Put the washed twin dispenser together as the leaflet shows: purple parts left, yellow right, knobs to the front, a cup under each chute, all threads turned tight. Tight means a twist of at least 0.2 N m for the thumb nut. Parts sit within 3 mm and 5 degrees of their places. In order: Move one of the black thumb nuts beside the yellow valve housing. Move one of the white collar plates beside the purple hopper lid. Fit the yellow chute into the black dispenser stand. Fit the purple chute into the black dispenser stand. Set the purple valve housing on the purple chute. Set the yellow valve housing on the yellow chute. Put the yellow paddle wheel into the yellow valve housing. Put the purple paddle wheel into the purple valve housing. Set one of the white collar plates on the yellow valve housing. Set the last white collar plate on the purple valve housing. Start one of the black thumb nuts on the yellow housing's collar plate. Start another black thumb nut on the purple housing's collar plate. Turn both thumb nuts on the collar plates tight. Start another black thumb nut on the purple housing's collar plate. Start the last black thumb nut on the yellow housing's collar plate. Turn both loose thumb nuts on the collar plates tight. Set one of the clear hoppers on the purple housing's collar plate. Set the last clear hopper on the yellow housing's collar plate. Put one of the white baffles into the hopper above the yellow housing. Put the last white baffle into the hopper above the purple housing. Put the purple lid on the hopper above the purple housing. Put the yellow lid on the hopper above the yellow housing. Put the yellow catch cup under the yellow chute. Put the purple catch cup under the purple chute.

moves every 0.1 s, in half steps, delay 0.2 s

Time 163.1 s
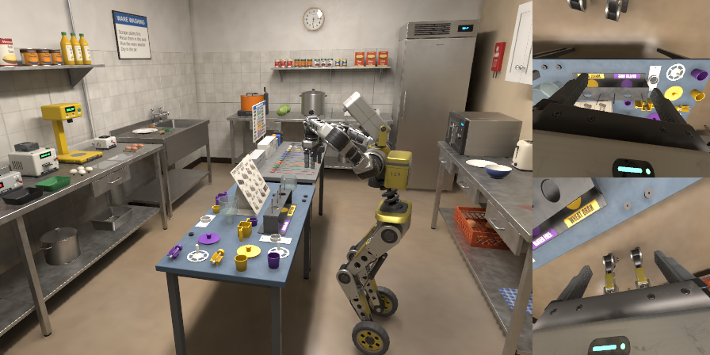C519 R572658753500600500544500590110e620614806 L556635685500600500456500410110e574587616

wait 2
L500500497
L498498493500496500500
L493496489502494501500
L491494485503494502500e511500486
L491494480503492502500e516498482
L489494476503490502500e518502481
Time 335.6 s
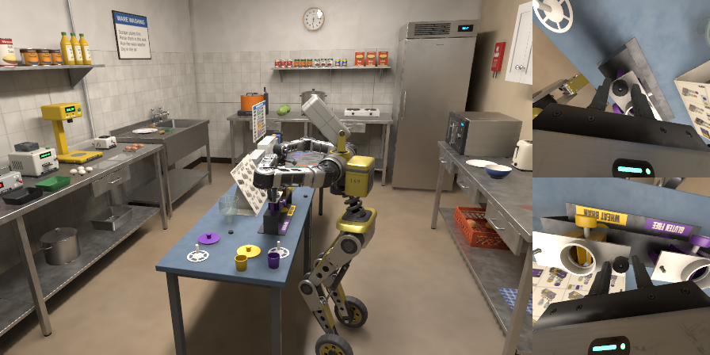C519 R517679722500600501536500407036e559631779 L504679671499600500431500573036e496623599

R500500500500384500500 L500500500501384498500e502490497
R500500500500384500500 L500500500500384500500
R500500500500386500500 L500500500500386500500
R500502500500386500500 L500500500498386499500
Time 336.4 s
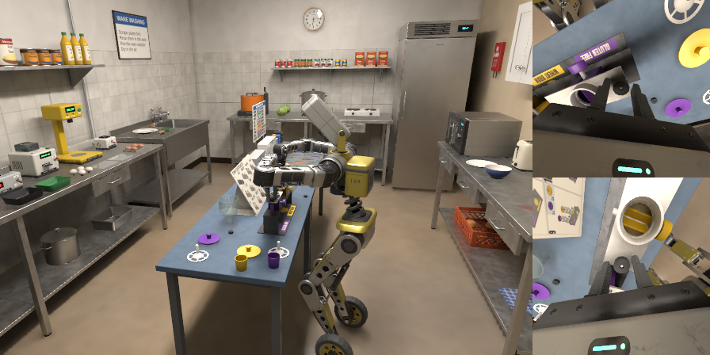C519 R517679722500600500585500553036e559633779 L504679671500600500441500419036e496621599

R500500500500384500500 L500500500500386500500
R500500500500386500500 L500500500500386500500e503488500
R500500500500386500500 L500500500500384500500
R500500500501384498500 L500500500500384500500
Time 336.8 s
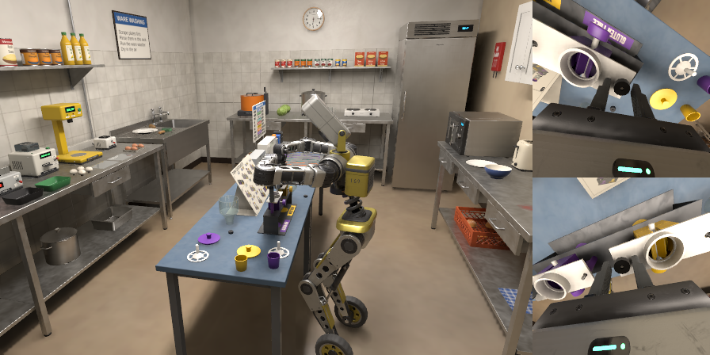C519 R517679721500600500514500599036e559633779 L504679671500600500523500403036e497619599

R500500500501398498464 L500500500500400500464
R500500500500474500500 L500500500500480500500
R500500500500556500500 L498498503502566501500
R500500500500592500500 L498500503502606501500e500502500
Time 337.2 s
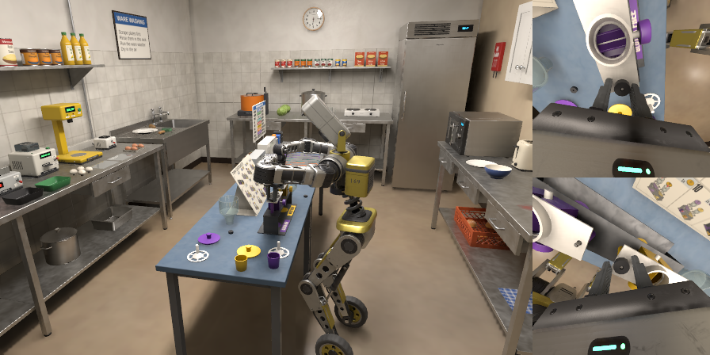C519 R517679722500600501443500582025e559633779 L504679671500600500583499444025e497619599

R500500500500598500500 L499500502502614501500
R501500498499600502500 L499500502502616501500
R501500498499600502500e502492501 L499500502501614498500e500502497
R501500498500598500500 L499500502501612498500
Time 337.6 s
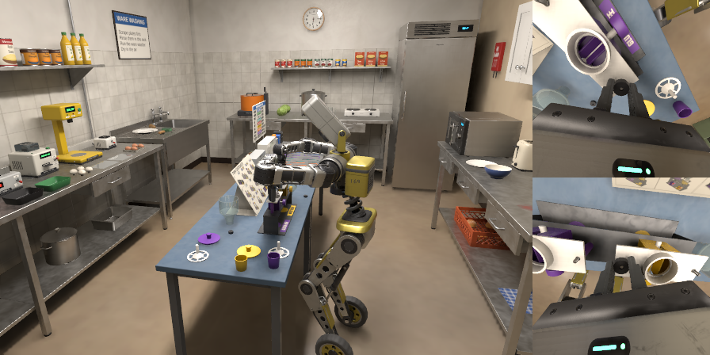C519 R517679722500600501507499600025e559633779 L504679671500600500521500402025e496620599

R501500498498598499500 L499500502502612501500
R500500497500598500500 L499500502502614501500
R500500497500598500500 L499500502500614500500
R500500497499600502500 L499500502500612500500e499500502
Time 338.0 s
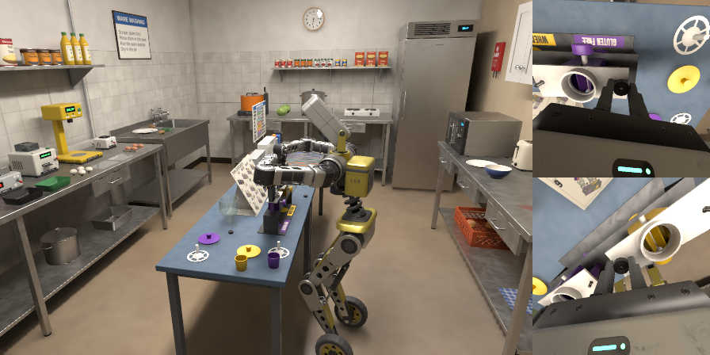C519 R517679722500600500573500569025e559632779 L504679671500600500440500420025e496621599

R500500497499600502500 L499500502502612501500
R500500497499598502500 L497500500502612501500
R500500497499598502500 L498498499500612500500
R498500496500598500500 L497498500500612500500e499504502
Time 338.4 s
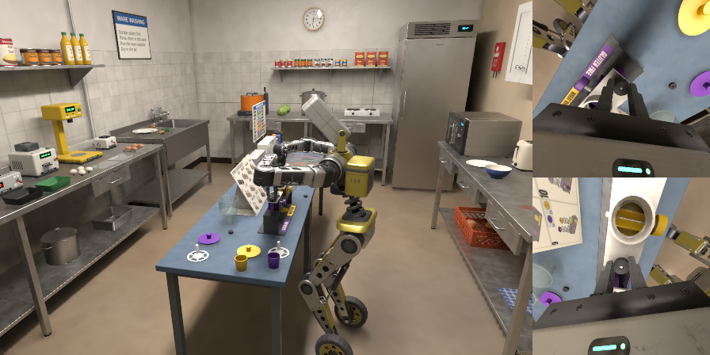C519 R517679722500600500600500500024e559632779 L504679671500600500400500492024e496622599

R498500496500598500500 L497498500500612500500
R497500498499598502500 L496498499500612500500e500500500
R497500498500600503500 L496498499500612500500
R497500498502600501500 L496498499502612501500
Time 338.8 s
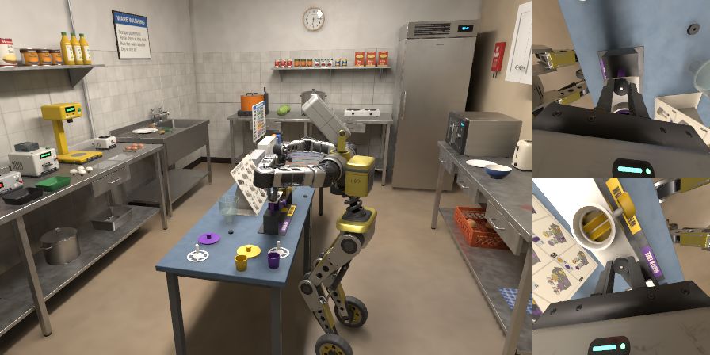C519 R517679722501600500574500433024e559632779 L505679671500600500428500570024e496623599

R497500498500598500500 L494498501502612501500
R497500498502600501500 L494498501502612501500e500500503
R497500498502600501500 L496498502502612501500
R496500499500600500500 L496498502502614501500
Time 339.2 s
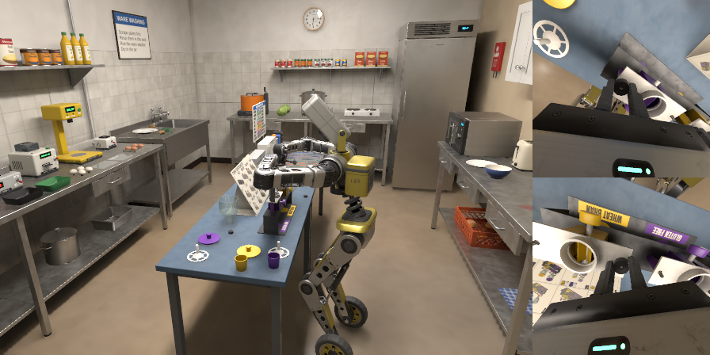C519 R517679722501600500509500400024e559631779 L505679671501600500505500600024e496625599

R498500499500602500500 L496500502502614501500e500504500
R500500497500602500500 L499500502500614500500
R500500497500594500500 L500500500500608500500
R498500499500558500500 L498500499500568500500
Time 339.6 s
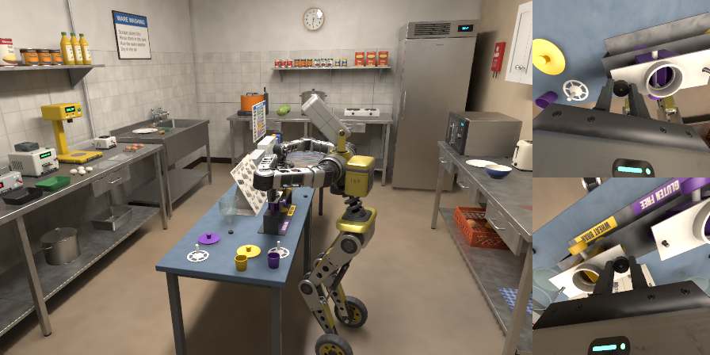C519 R517679722500600500431500427026e559631779 L504679671500600500584500554026e495626600

R498500499502522501500 L500500497
hold
L500500497500502500500
hold
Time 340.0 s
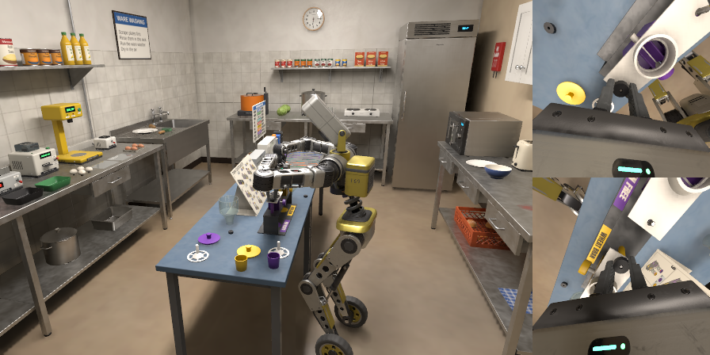C519 R517679722500600501415500447025e559631779 L504679671500600500596500528025e495626600

L500500497500494500511
L500500497500454500500e502488497
L498500499500412500500
L498500499500394500500
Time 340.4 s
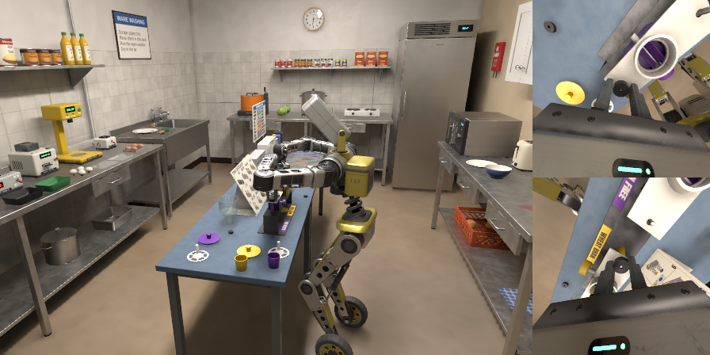C519 R517679722500600501415501448025e559631779 L504679671500600500591500541036e496625599

L500500500500392500500
L500500500500390500500
L500500500500390500500e500492503
L500500500500390500500
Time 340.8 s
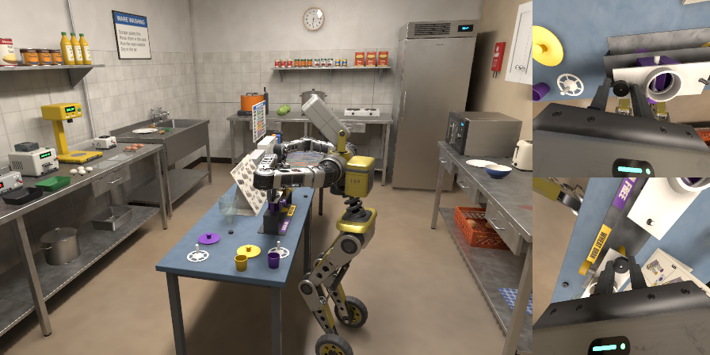C519 R517679722500600501415501448025e559631779 L504679671500600500533500595036e496625599

L500500500500390500500
L500500500500390500500
L500500500500390500500e501492496
L500500500501390498500
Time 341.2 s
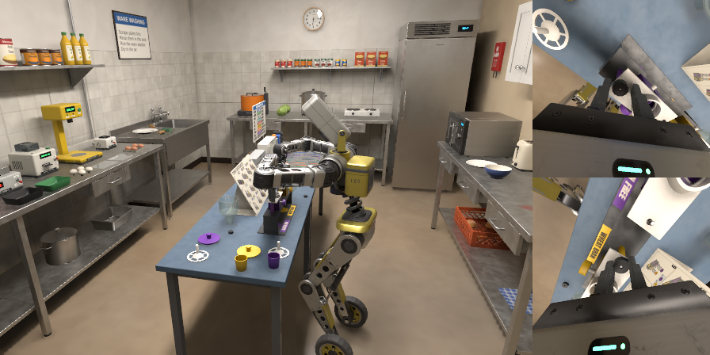C519 R517679722500600501415501448025e559631779 L504679671499600500452500588036e496624599

L500500500500390500500
L498500499500390500500e501492498
L500500500500392500500
L500500500500390500500
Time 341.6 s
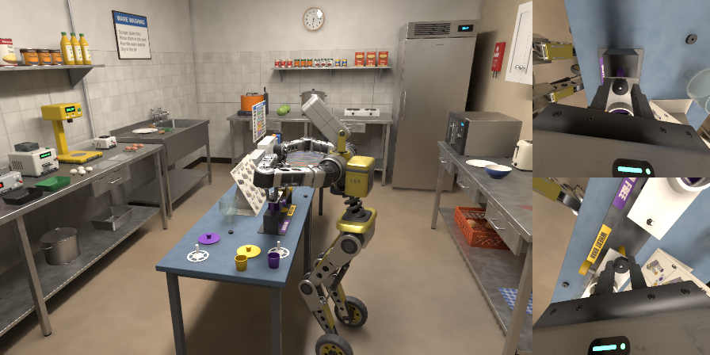C519 R517679722500600501415501448025e559631779 L504679671500600500403500523036e496623599

L500502500501406498464
R498500499497506500500 L500500500501486498500e501496498
R498500499497514500500 L498500499500570500500
R498500499500518500500 L498500499500612500500
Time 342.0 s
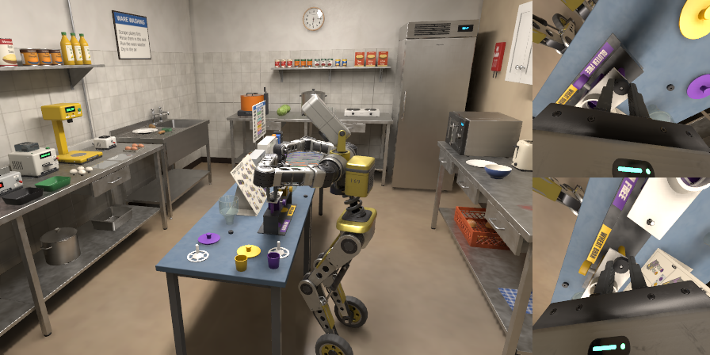C519 R517679722500600500414500449025e559631779 L504679671500600501404500471025e496622599

R498500499500518500500 L498500499500620500500
R498500499500518500500 L496500499500620500500e500502497
R498500499500518500500 L497500500499620502500
R498500499500518500500 L497500500502620501500
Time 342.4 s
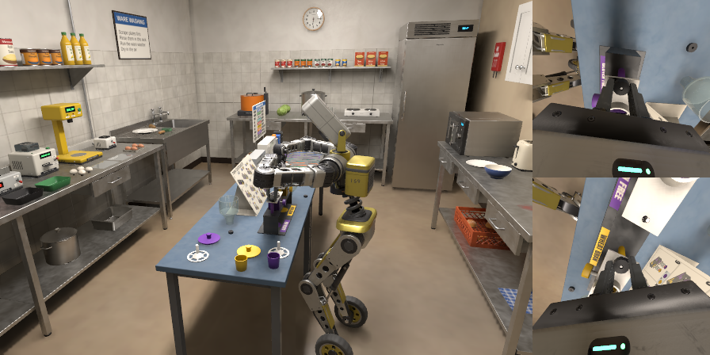C519 R517679722500600500409500459026e559631779 L505679671501600500415501553026e496623599

R498500499500518500500 L496500502502620501500e500506497
R498500499500518500500 L497500500500620500500
R497500500500518500500 L496500502502618501500
R497500500500518500500 L499500502502620501500e500500503
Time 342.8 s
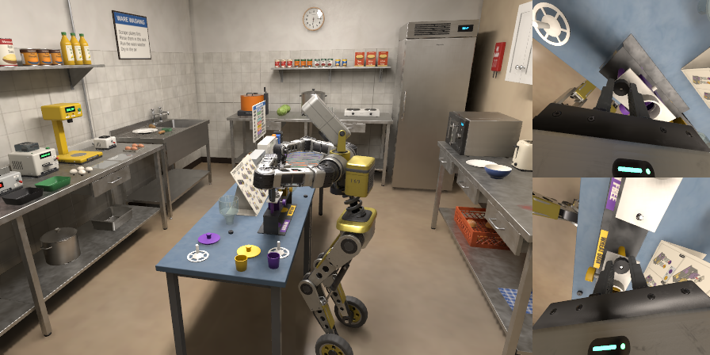C519 R517679722500600500404501471026e559631779 L504679671500600500488500599026e496624599

R498500499499516502500 L499500502502612501500
R498500499499510502500 L500500500500570500500
hold
L500500500500506500500
